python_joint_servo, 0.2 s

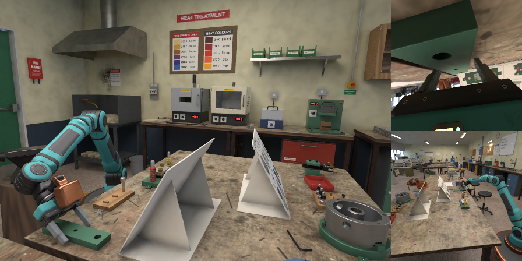R joints -3 34 73 52 61 -88, 1030 212 18, 27 71 -65, -94 35 0, 80. Base. Camera 1662 564 445, -99 2 -17, 1 100 2
arm.servo_j([-0.059, 0.594, 1.274, 0.914, 1.061, -1.541])
arm.gripper.move(0.080)
base.move(0.000, 0.000, 0.000)

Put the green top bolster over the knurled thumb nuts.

arm.servo_j([-0.059, 0.593, 1.273, 0.913, 1.062, -1.540])
arm.gripper.move(0.040)
